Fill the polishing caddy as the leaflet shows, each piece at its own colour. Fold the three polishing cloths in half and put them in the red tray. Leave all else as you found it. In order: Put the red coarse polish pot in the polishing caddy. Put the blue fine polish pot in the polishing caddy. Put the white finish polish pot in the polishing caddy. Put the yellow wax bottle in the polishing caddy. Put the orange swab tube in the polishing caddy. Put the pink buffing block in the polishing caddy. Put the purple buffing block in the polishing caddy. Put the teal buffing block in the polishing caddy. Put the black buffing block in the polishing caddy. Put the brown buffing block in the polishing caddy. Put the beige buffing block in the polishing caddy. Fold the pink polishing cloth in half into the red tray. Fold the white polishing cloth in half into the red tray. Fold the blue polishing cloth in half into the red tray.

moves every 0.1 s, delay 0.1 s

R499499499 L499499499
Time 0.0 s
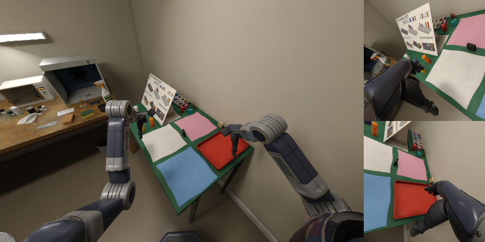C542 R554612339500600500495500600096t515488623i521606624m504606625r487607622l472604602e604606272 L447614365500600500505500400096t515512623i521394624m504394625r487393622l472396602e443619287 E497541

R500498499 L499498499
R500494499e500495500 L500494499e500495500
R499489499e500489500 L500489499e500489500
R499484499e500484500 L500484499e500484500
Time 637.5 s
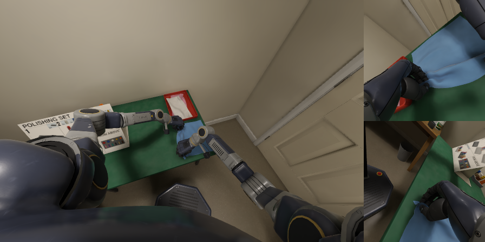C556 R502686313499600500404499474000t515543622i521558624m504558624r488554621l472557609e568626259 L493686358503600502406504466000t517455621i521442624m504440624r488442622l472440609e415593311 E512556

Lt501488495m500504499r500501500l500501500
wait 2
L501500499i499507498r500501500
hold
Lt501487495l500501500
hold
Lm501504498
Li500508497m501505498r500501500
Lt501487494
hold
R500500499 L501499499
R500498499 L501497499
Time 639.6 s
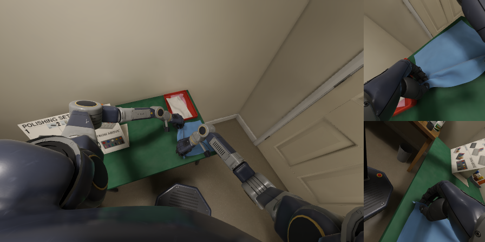C556 R502680312499600499403499474000t515543622i521557624m504558624r488554621l472557609e569626259 L493680358501600500406501466000t517455622i521442624m504441625r488444622l472442609e414586314 E512556

R501496499 L500495499
hold
R500499499500500499500
hold
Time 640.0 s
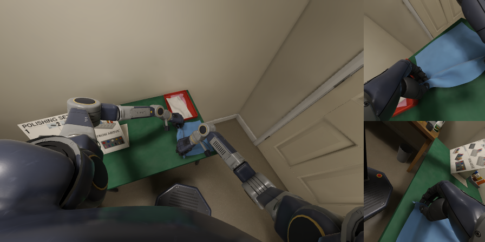C556 R502679312500600500403499474000t515543622i521557624m504558624r488554621l472557609e569625259 L493678358500600500406500466000t517455622i521442624m504441625r488444622l472442609e414584315 E512556

hold
hold
hold
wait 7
R502493499 L501493499
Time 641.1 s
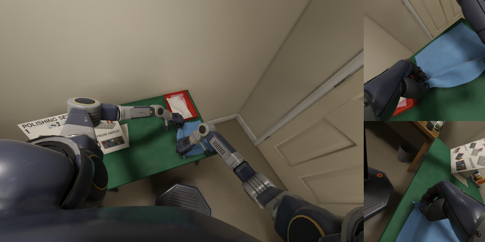C556 R502679312500600499403500474000t515543622i521557624m504558624r488554621l472557609e569625260 L493678358500600500406500466000t517455622i521442624m504441625r488444622l472442609e414584315 E512556

R503486499 L501487499
R504483500 L501484499
R503482500 L501483498500500501500
R503480500 L500481499
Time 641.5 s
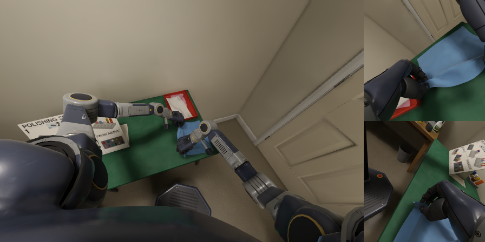C556 R503673313500600500403500474000t515543622i521557624m504558624r488554621l472557609e570625260 L493673358500600500406500466000t517455622i521442624m504441625r488444622l472442609e413580316 E512556

R503478500 L501480499
R503475500 L501478499
R502473499 L501476499
R501471499 L500474499
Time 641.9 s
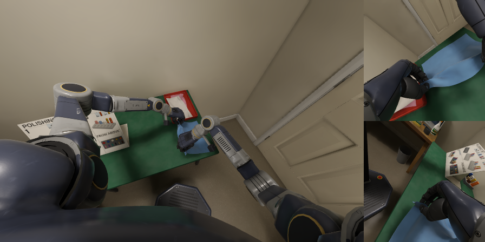C556 R504663313500600500403500474000t515543622i521557624m504558624r488554621l472556609e571624261 L493664358500600500406499466000t517455622i521442624m504441625r488444622l472442609e412571318 E512556

R501470499 L500473498e494483499
R500469499 L500472498
R499469498e505492512 L498471498
R498469498e505491513 L496472497
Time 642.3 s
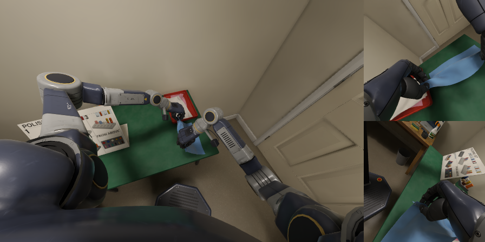C556 R504648313500600500403500474000t515543622i521557624m504558624r488554621l472557609e573621266 L493651357500600500406500466000t517455622i521442624m504441625r488444622l472442609e409560318 E512556

R497470497500500500500e503491514 L495473496
R495471497e501492514 L494474497
R495472497e500491514 L493476497
R495475497e500491514 L493478496
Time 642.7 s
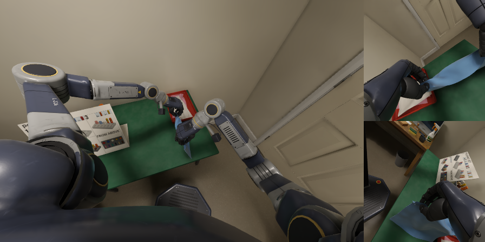C556 R503637312500600500403500475000t515543622i521557624m504558624r488554621l472556609e573618271 L490641356500600500406499466000t517455622i521442624m504441625r488444622l472442609e406554316 E512556

R495478497 L493480496
R495480498 L493482497
R495481497 L494483497
R496483497 L494486497
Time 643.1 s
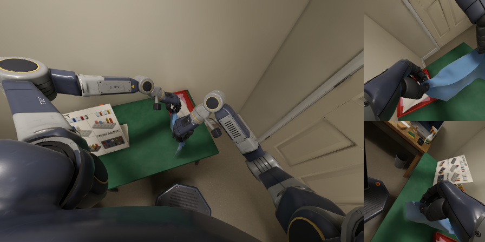C556 R500626311500600500403500474000t515543622i521557624m504558624r488554621l472556609e573614278 L486631355500600500406499466000t517455622i521442624m504441625r488444622l472442609e401548311 E512556

R496485497 L496487497
R498491498 L498492497
hold
L501499499
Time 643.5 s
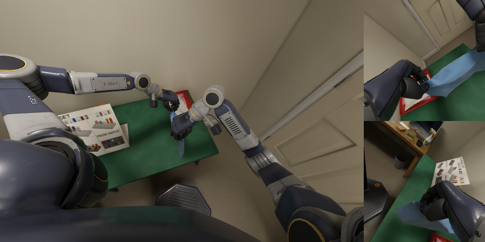C556 R499622311500600500403500474000t515543622i521557624m504558624r488554621l472557609e572612280 L485628355500600500406500466000t517455622i521442624m504441625r488444622l472442609e400546310 E512556

hold
hold
hold
hold
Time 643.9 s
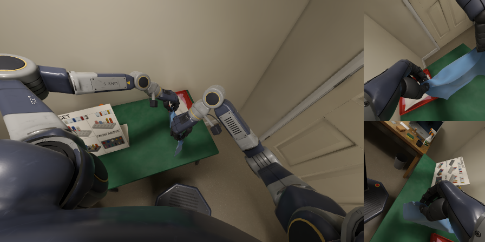C556 R499622311500600500403500474000t515543622i521557624m504558624r488554621l472556609e572612280 L485628355500600500406499466000t517455622i521442624m504441625r488444622l472442609e400546310 E512556

hold
hold
B503502500
B511507500
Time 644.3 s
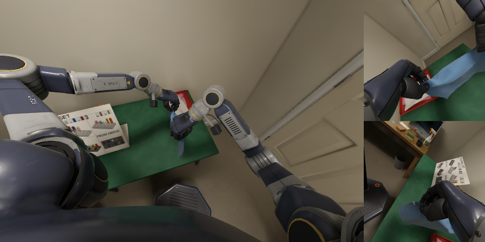C556 R499622311500600500403500474000t515543622i521557624m504558624r488554621l472556609e572612280 L485628355500600500406499466000t517455622i521442624m504441625r488444622l472442609e400546310 E512556

B521514499
R498501503500500500500 L499502503500500500500 B531520499
B539525499
B544529499
